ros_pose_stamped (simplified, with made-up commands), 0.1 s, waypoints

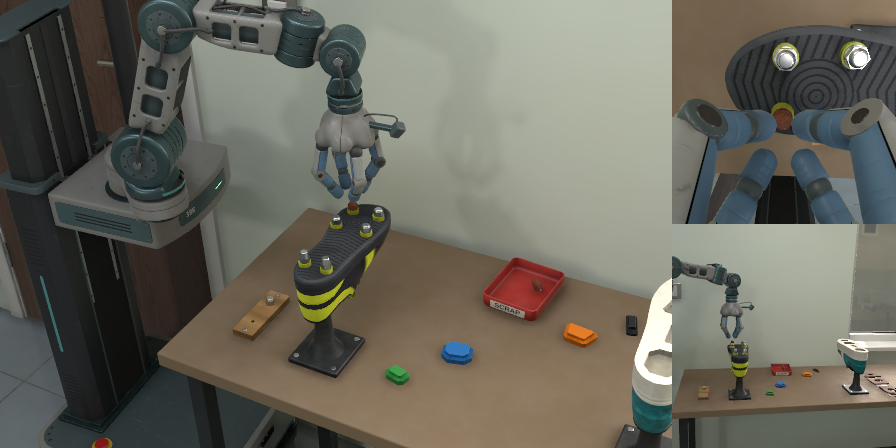R 537 -27 253, 0 0 -100, -74 -68 0, 23, tips 0 -21 158, 22 0 158, 0 21 158, -21 0 158. Base. Camera 1162 -1353 1157, -37 74 -56, 91 41 -5
pose: {position: {x: 0.5372, y: -0.0266, z: 0.2525}, orientation: {x: 0.915, y: -0.403, z: -0.001, w: 0.001}}
gripper: {position: 0.0232}
thumb: {thumb_x: 0.0000, thumb_y: -0.0212, thumb_z: 0.1577}
index: {index_x: 0.0215, index_y: 0.0000, index_z: 0.1577}
middle: {middle_x: 0.0000, middle_y: 0.0210, middle_z: 0.1577}
ring: {ring_x: -0.0209, ring_y: 0.0000, ring_z: 0.1577}
base: {forward: 0.0000, left: 0.0000, turn_left: 0.000}

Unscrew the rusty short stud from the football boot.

pose: {position: {x: 0.5413, y: -0.0270, z: 0.2198}, orientation: {x: 0.914, y: -0.407, z: 0.000, w: 0.000}}
gripper: {position: 0.0236}
thumb: {thumb_x: 0.0000, thumb_y: -0.0216, thumb_z: 0.1576}
index: {index_x: 0.0214, index_y: 0.0000, index_z: 0.1577}
middle: {middle_x: 0.0000, middle_y: 0.0215, middle_z: 0.1569}
ring: {ring_x: -0.0208, ring_y: 0.0000, ring_z: 0.1577}
base: {forward: 0.0000, left: 0.0000, turn_left: -0.001}
